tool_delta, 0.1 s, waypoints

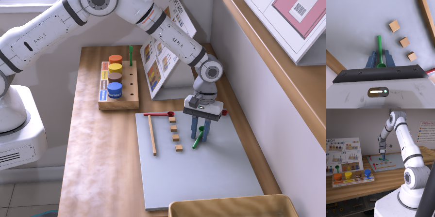R 122 781 1032, -8 98 -16, -92 -1 38, 25. Camera 1626, 1 55 83, 100 -1 0

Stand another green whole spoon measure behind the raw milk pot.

R498500486500500500500
